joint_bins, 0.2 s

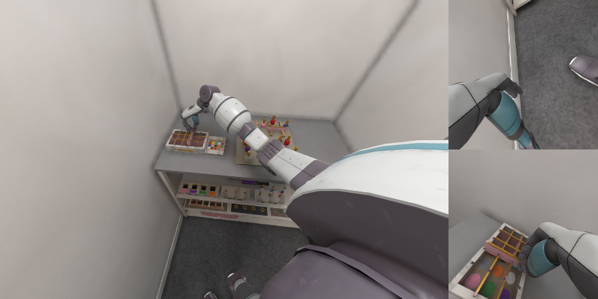R joints 49 26 -21 73 60 -78 -38, 796 -239 941, -3 4 -100, 63 78 2, 0, tips 21 49 153, 30 69 154, 6 70 154. L joints -10 11 -4 49 1 -23 -5, 78 366 272, -48 25 -84, -85 9 51, 119, tips 22 14 152, 30 -130 154, 6 -130 154. Torso joints 563. Base. Head -32 49. Camera 103 -41 1540, 56 -35 -75, -52 -85 0

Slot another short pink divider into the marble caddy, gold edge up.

128 128 128 128 128 128 128 0 128 128 128 128 128 128 128 128 128 128 128 128 128 128 128 128 255 128 128 128 128 128 128 128 128 128 128 128 128 128 128 128
